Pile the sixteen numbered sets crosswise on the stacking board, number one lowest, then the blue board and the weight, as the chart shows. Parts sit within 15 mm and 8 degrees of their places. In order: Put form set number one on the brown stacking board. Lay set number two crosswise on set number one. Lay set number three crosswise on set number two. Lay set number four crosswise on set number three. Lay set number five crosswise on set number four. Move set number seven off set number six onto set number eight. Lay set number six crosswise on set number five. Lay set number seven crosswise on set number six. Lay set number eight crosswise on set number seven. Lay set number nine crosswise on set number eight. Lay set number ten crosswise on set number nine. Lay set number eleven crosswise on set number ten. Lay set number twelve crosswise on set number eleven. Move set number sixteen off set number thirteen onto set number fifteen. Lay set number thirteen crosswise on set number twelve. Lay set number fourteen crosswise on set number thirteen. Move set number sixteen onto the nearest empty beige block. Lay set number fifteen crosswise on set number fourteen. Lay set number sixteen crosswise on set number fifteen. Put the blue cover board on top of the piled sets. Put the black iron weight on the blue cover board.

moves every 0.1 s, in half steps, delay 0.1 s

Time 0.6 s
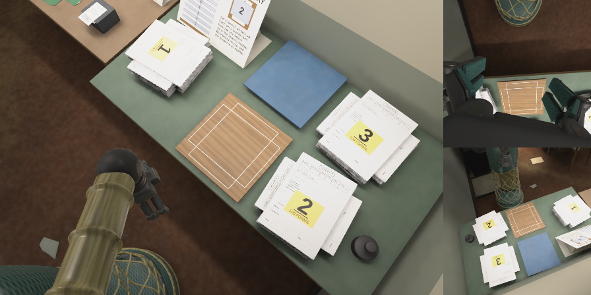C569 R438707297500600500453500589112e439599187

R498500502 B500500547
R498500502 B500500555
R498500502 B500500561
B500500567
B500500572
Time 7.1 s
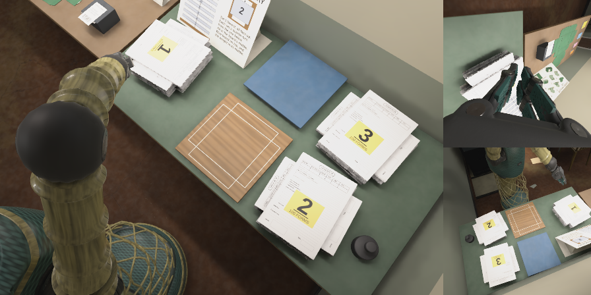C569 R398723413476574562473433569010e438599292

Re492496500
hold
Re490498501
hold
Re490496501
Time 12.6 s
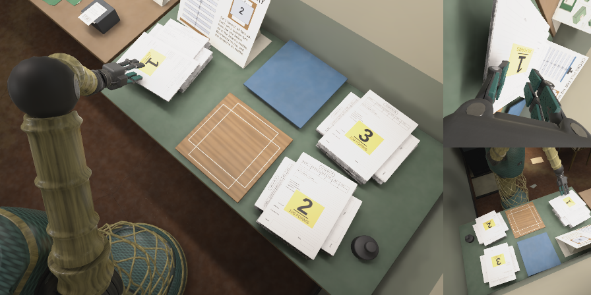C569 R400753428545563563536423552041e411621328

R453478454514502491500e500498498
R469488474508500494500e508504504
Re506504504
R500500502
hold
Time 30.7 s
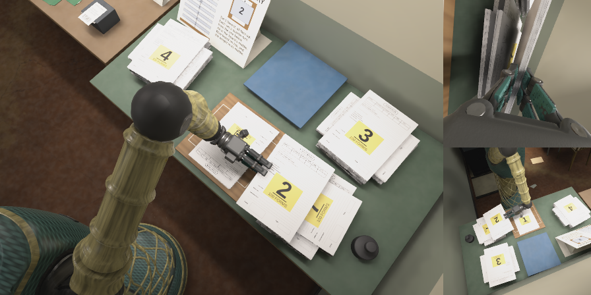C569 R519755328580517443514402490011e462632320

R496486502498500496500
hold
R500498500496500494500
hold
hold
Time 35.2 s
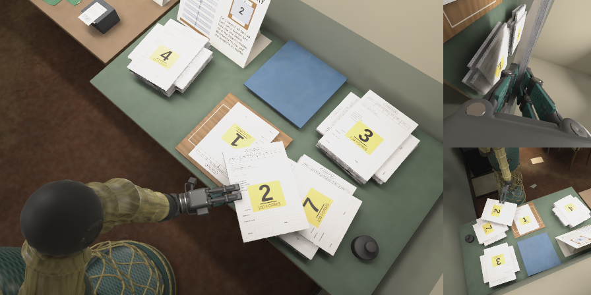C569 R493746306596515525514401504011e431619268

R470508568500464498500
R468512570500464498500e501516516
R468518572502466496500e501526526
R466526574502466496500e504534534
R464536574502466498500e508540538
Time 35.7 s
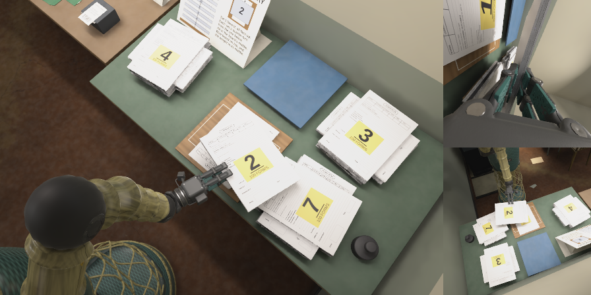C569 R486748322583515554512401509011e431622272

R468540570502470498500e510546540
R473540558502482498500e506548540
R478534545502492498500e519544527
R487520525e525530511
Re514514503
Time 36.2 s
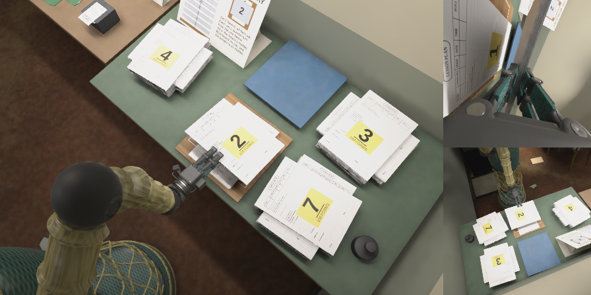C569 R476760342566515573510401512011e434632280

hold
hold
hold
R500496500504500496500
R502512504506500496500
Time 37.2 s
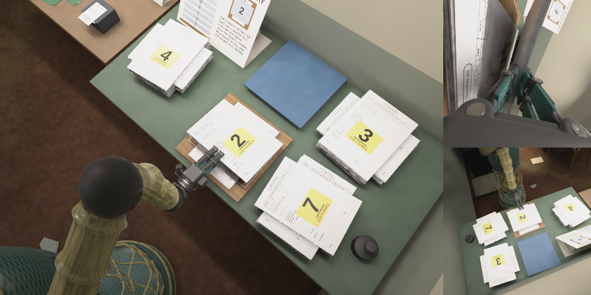C569 R477771345566514574509401511011e438643286

R500516500498500504512e504508504
R500506502492500508500
R500496500489500511500
R498496500487500513500
R500498500485500513510
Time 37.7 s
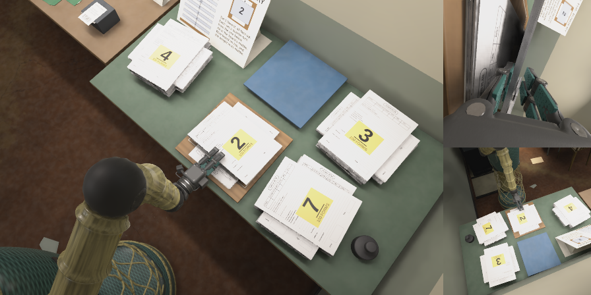C569 R477775345565522573515402516023e440643285

R500498500485500513500
R502496502485500515500
R502496502485500515500
R502498502481500515508
R504500504477500519500e485462475
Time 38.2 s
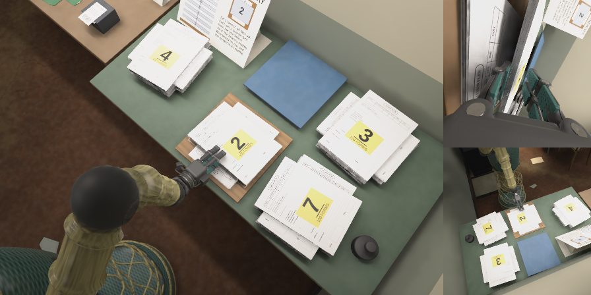C569 R477774345561540568527408529034e440634278

R500498502481500517500
R494496494490500509500
R489500489
R487500487
R487498487
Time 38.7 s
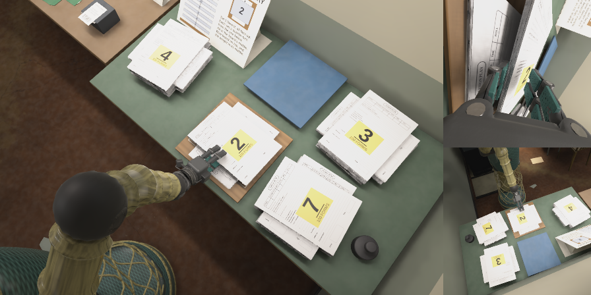C569 R477774345556554562536416540042e437628274

R487498487
R481496481
R472492469
R466480462500500500518
R468462462e473460473
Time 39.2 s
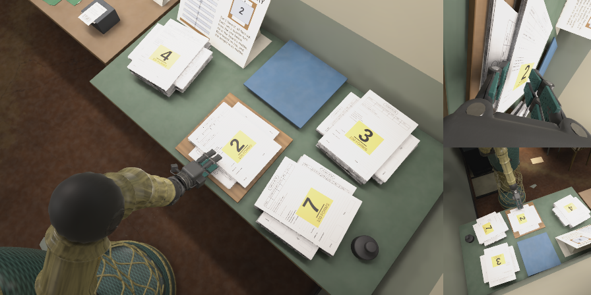C569 R473774341556554563536416540042e436626273

R477462473
R487480489
hold
hold
hold
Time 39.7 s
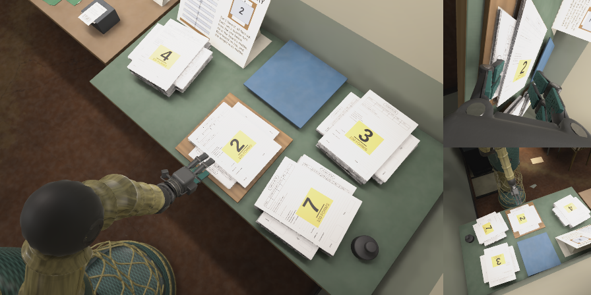C569 R467767334556554562536416540060e431619268

hold
hold
hold
R534486498498500502500
R570470494498502502497
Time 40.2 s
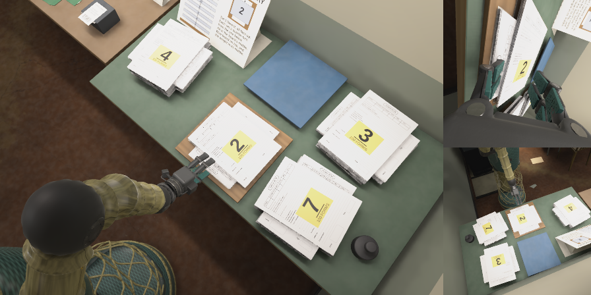C569 R467767334556554562536416540060e431619268

R592464493498502504500
R600466497496500504489e539482446
R604468500494502504500e535486452
R602470500494502502490e538492456
R604472500496502502500e538498460
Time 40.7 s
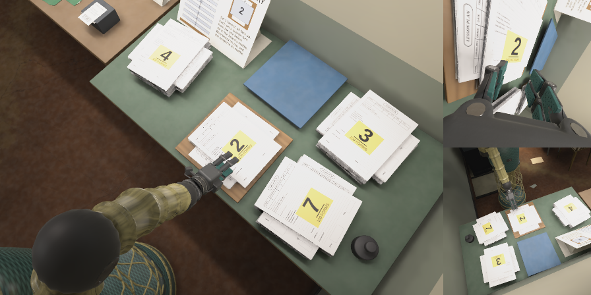C569 R491759333555558560540419542048e442615255

R606476502496502504490e538504464
R606478504496502504500e538508470
R603478506496502504491
R603480506496502504500
R606484506494502504491
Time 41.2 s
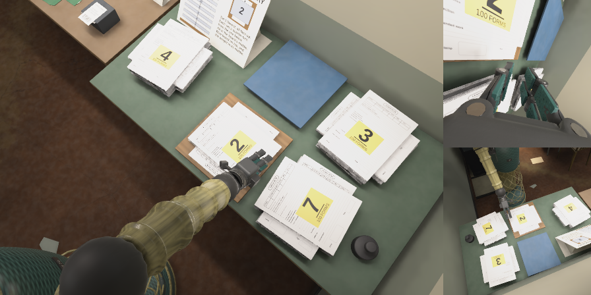C569 R520753334554562557543422545020e453616245

R606486506494502504500
R605486508496502504495
R603486508496502504500
R605490508496502502495
R605492510496502502500
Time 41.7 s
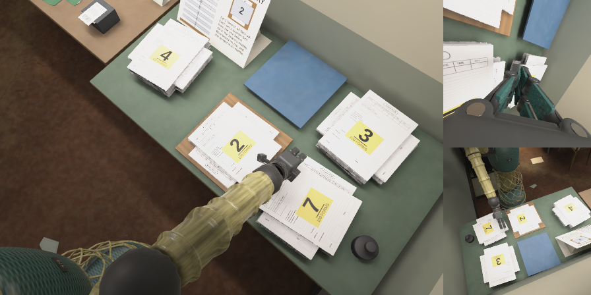C569 R546750336552567553547426548003e464624243

R605494510496502504500
R605494512496502504500
R605496512496502502500
R605500514498502502500
R603504514498502502500
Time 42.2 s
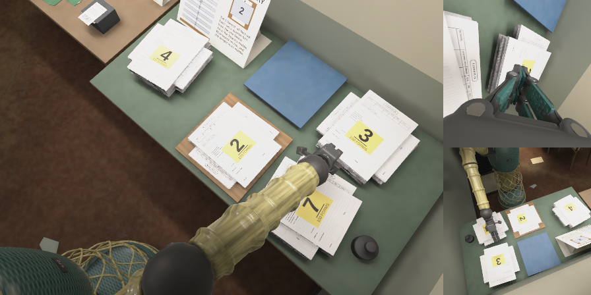C569 R579748339549572549551430550000e475638246

R599508513498502502500
R591510515498502500500
R575510514
R559508511500502500500
R547506509
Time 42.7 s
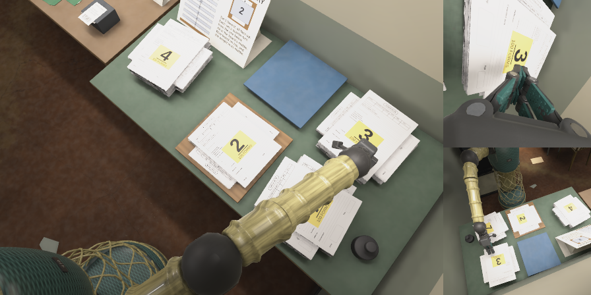C569 R605750342548574546554433552000e486660252

R534506508
R518506505
hold
hold
hold
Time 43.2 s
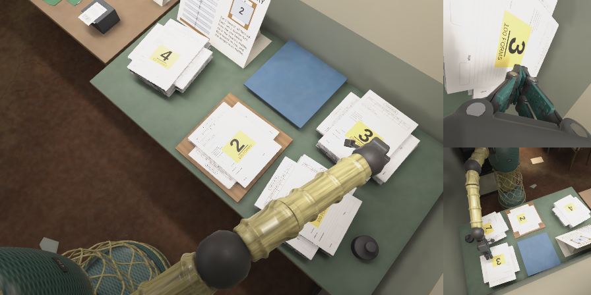C569 R613752343548575546554434551000e489672254

hold
hold
R479520513502498498500
R457540526504498496500
R448548533504500494500
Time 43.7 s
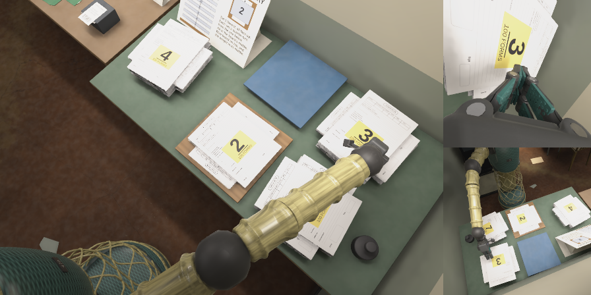C569 R611754344548574547554433551000e489671254

R452546531504500494500
R469542520
R488534507502500500500
R494520504
R489506513
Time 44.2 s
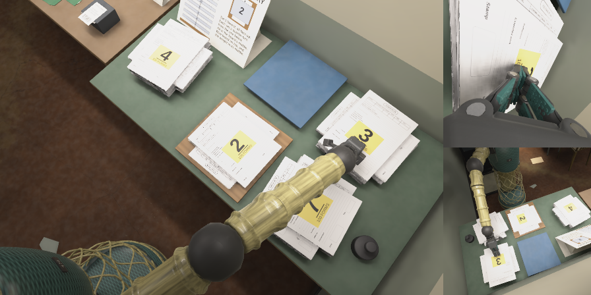C569 R602766351551571549551429549000e486670257

R472506530
R456504546
R451504551
R449504553
R449504553
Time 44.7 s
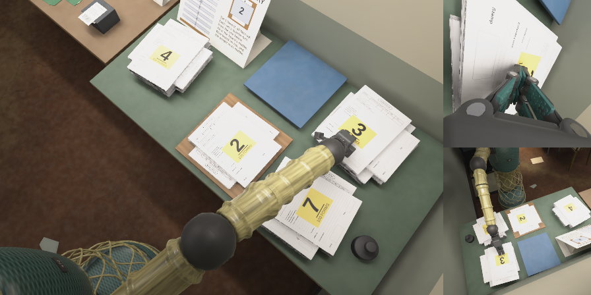C569 R594766359551570549551429549000e481669264

R451504549
R464504536
R479502519
R490490505e498490496
R488476495500500500516
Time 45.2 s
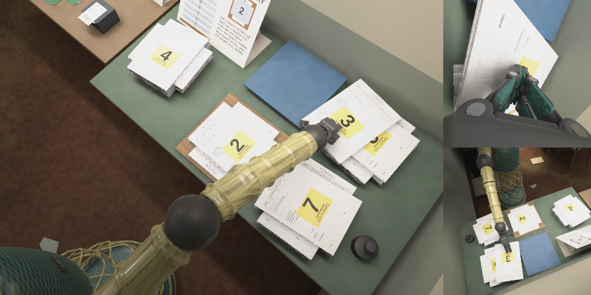C569 R584766369551570549551429549000e474667272

R467466480506500496500
R438468469509500489532
R426474464511500487500
R428480464511500487517
R428486462513500487500
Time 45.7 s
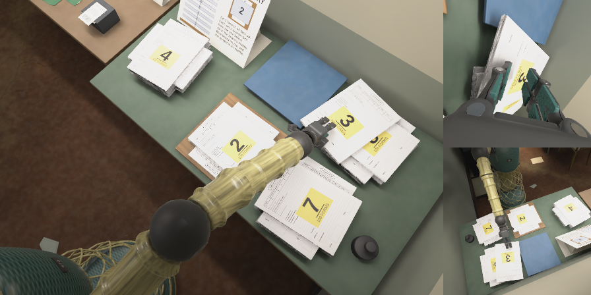C569 R574760364555565553547424545032e470651266

R428490460513500487516
R434492466511498489500
R444494473508498492500e493470478
R469498484506500496500
R490500497
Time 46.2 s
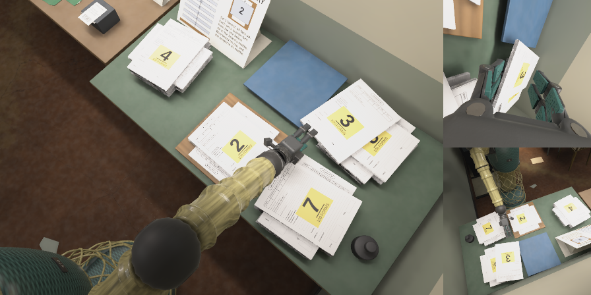C569 R555756354562552560537414536060e467637256

hold
hold
hold
hold
R500500498
hold
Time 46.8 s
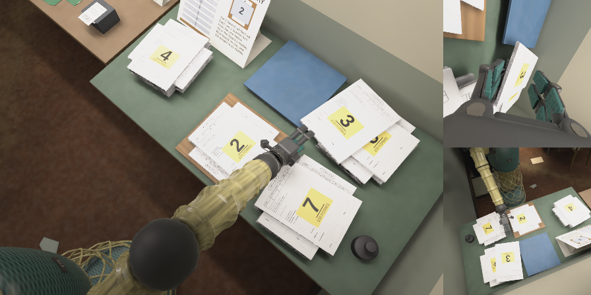C569 R552756353562550560536413534060e467637255

hold
R498498500
hold
hold
R509522526504514494480
R519542551507526490474
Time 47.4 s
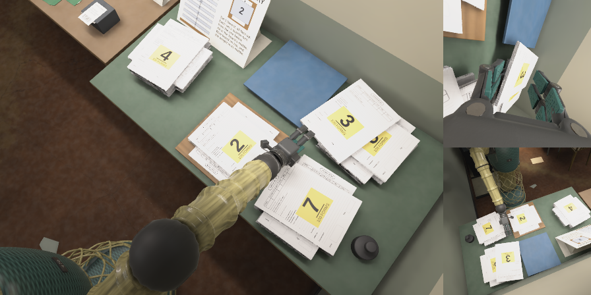C569 R552756353562550560536413534060e467637255

R521550561507524490500
R529540549506516492500
R538530532
R540524528
R533520526
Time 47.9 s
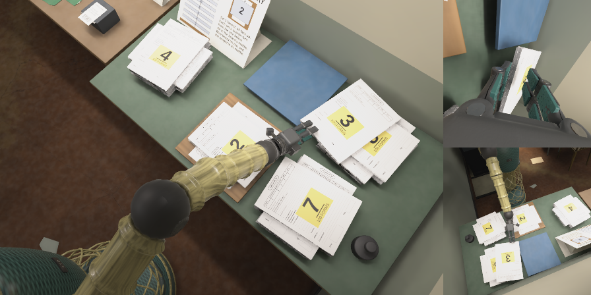C569 R560767365574542552535409524034e460653277

R527514523
R517506511
hold
hold
R498500500500500500466
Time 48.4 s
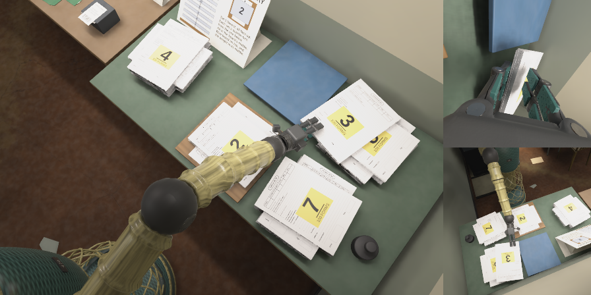C569 R566770369574542552535409524034e462661280

hold
hold
hold
R500500500500500502500
R498490500502500498500
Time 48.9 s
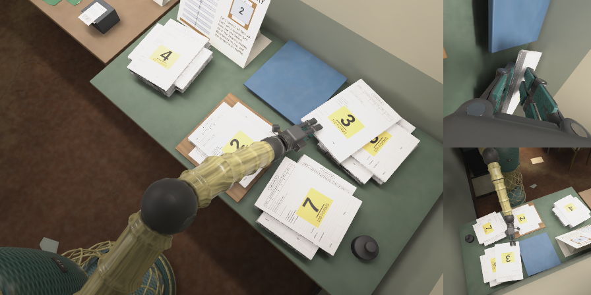C569 R566770369575541552533409523022e463661280

R498476498506500492500e494488498
R496462498509500489500
R494450496511500487500
R494440494513502485500
R494432494515502483500
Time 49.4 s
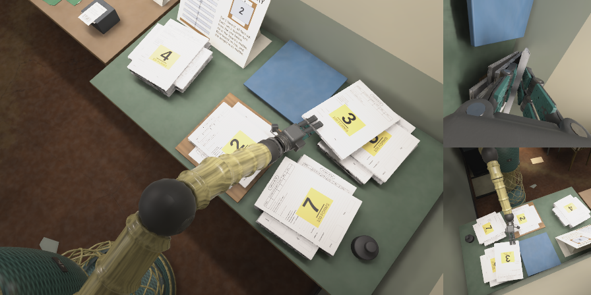C569 R565761369579526555521403516012e462658278

R492440494513502487500
R492448496510502491500e488476497
R494466496506500494500e488486501
Re494498502
R500496500
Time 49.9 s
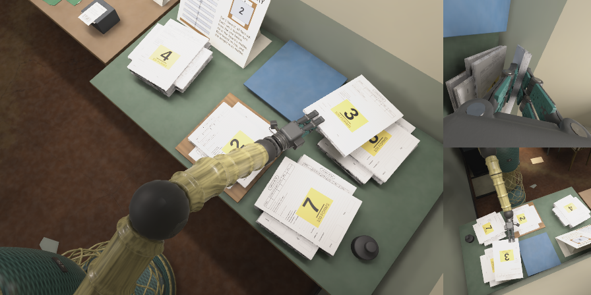C569 R564749368581516557514401508011e460651276

R502496500502502492500
hold
R496494502502500492500
R498496500
hold
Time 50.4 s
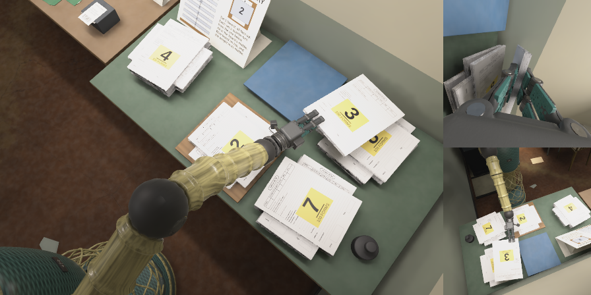C569 R564749368582515556512401508011e459652277

hold
hold
R498494500502500494500
R498494500
hold
hold
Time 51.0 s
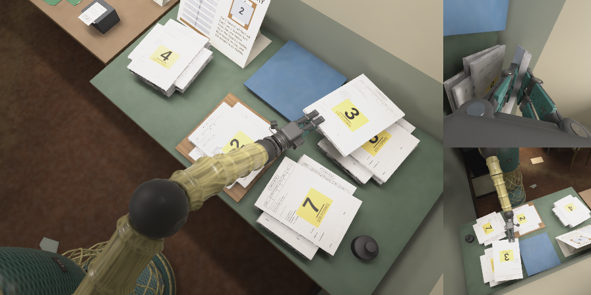C569 R564749368582514556512401508011e459652277

R463492490502498494500
R425490482502496494500
R401490477502494496500
R395492478500494496500
R395498478500492496500e458456500
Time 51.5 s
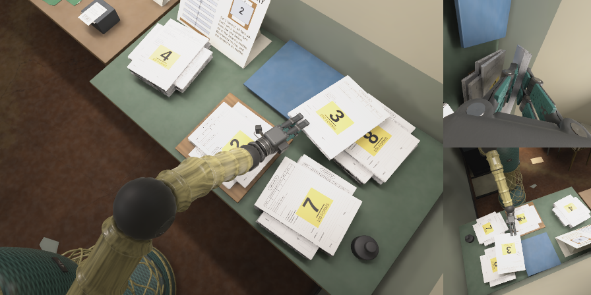C569 R551748365580513558511401508011e455645276

R395502478502492496500e458460500
R395502478502492496500e458466502
R393504480500492496500e456470506
R391506480502492496500e458474508
R393510478502492496500e458480510
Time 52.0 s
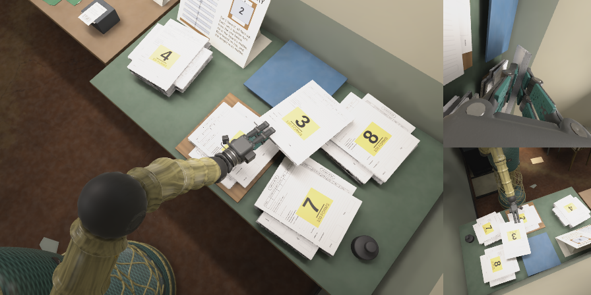C569 R519749358576514564511401509011e444634276

R393512480502490496500e459484512
R393514480502490496500e459488516
R393518480502492494500e459494522
R395522480502492494500e489500511
R397526480502492496500e512506501
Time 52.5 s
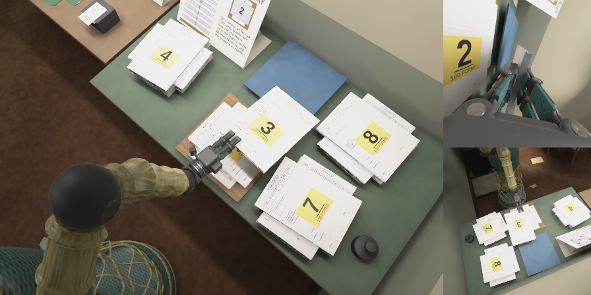C569 R490753352571513570509401510011e433630279

R401530477502492498500e499512514
R409532481e497518522
R417532486502494496500e523528515
R435530488e521526515
R455528488502498496500e505526522
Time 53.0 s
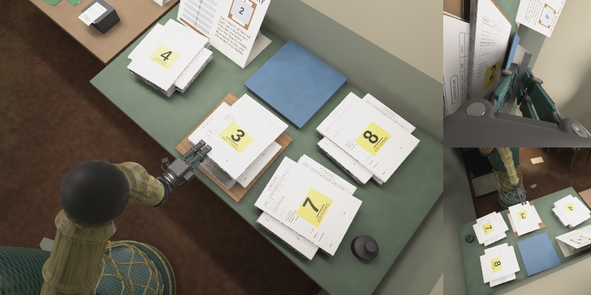C569 R467760348567514573509401510011e435635281

R474528495e499528526
R488530501e501530524
R498528500e503526522
R502524496500500502512e499520516
R500514498494500506500e500498500
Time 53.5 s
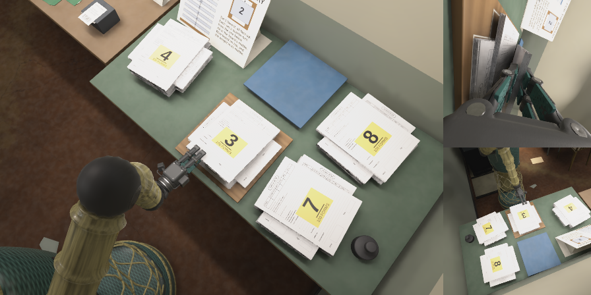C569 R461769346566515574510401511011e437642286

R498506500490500509500
R498504500487500511500
R500504498485500513512
R500502500485500513500
R500502502485500513500
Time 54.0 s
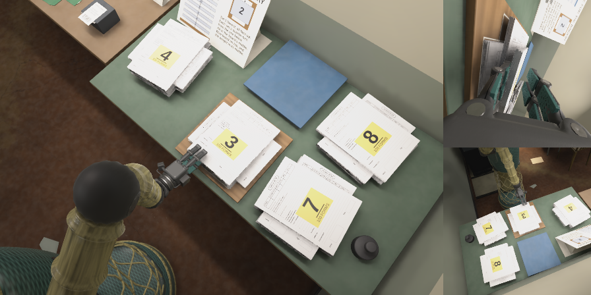C569 R461772346564529571520404522036e439638282

R500502502485500513500
R502504502485500515508
R504508504481500517500e501472474
R502510504477500519500e495470474
R496506496485500515500e495478482
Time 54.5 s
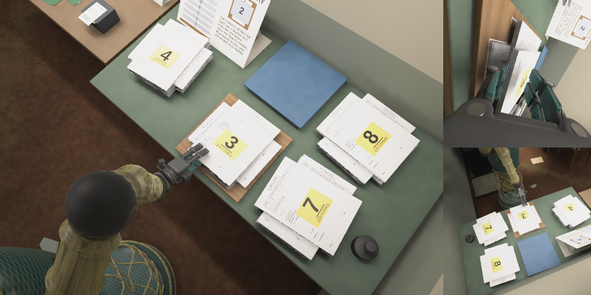C569 R461773347559546566531411534044e440631276

R489500489
R487498485
R485500485
R485500485
R483498483
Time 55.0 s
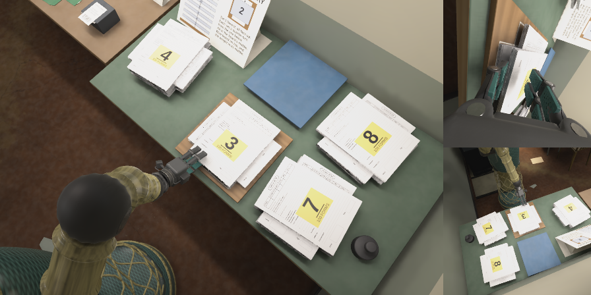C569 R459774344556554562537416540044e439628273

R475494473
R468486464500500500516
R468462464
R470444468
R481458479
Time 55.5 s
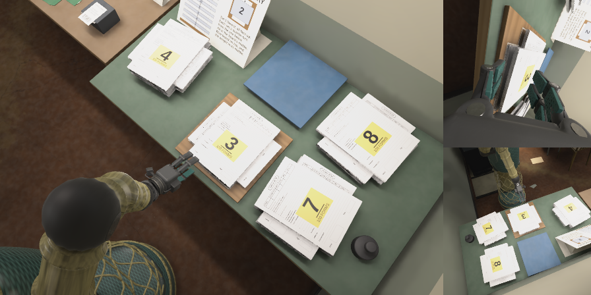C569 R451768336556554562537416540060e436623270

hold
hold
R502502502
hold
hold
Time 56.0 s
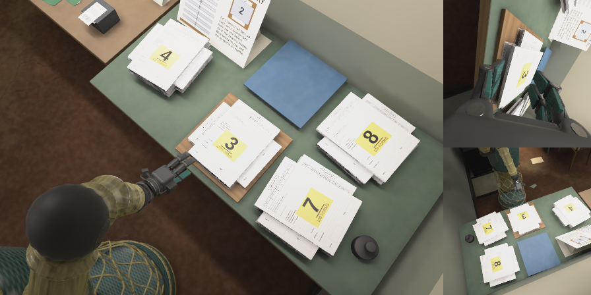C569 R450765334556554562537416540060e434619266

hold
hold
hold
hold
R500500500
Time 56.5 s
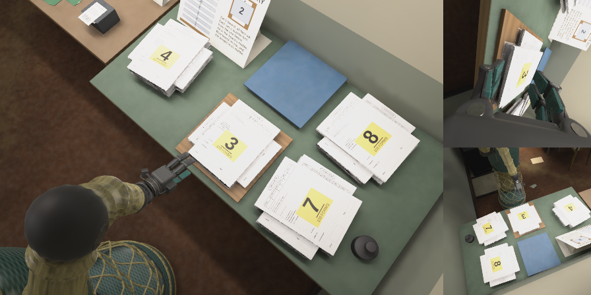C569 R450765334556554562537416540060e434618266

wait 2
R500500500
hold
R498498504
R486488529502498498500e471494512
R471476558504498496495
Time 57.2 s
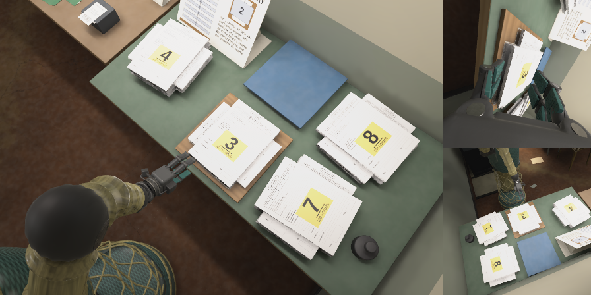C569 R450765334556554562537416540060e433619266

R462470580506498494500
R463472590508498494484
R465478594510498491500e480520531
R467480594510496491488e504530530
R467482596510496491500e524538529
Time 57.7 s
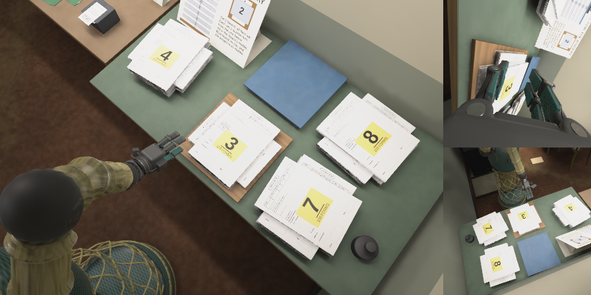C569 R441758355558547566531412536044e422620274

R469486598510496491489e528544533
R471490598510496493500e512544535
R471492598508496496489e524548533
R471492600504496498500e520546531
R475496597500496500487e516546529
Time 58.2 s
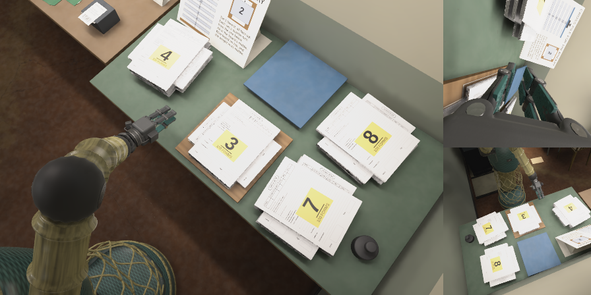C569 R433755382559538571524408530013e427631283

R475498597496494504500e514546529
R475500599492494506500e529554526
R477502599488496509500e523554527
R479508599487496513500e500546530
R477508599485494515500e506556532
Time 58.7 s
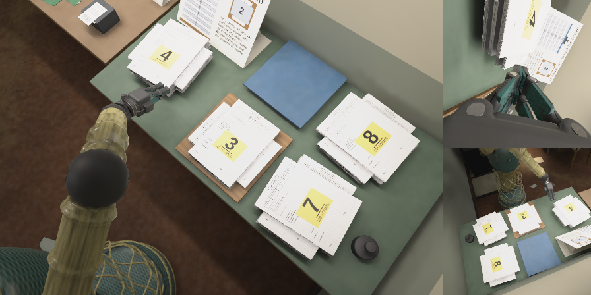C569 R426755410555545570527411536000e431645291

R477510597481496515500e518574533
R485516595479496517500e506578538
R487520595479496517500e488580543
R485518585483496513500
R486518573488496509500
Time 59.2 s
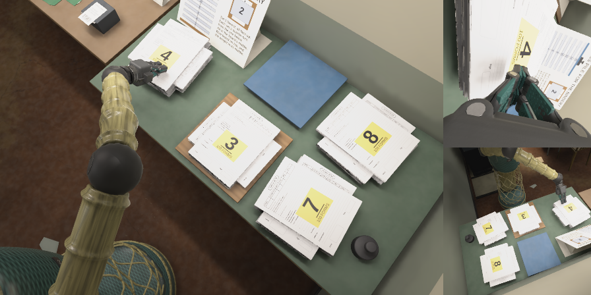C569 R422758437546565561539424552000e430664302

R493518558494498506500
R496518544e489564523
R499524524500498500500e505554514
R500530506e508536508
R498518494e508510500
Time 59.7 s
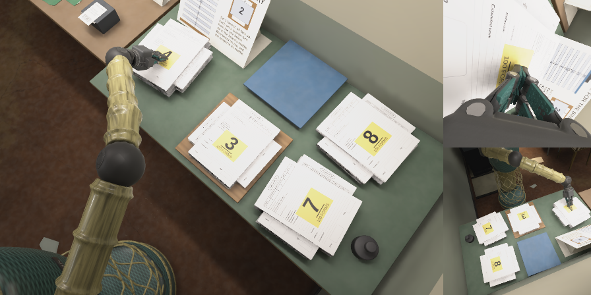C569 R419764451541571557542430558000e426682309

R489508483
R474508465
R463508450
R470508458
R483506475
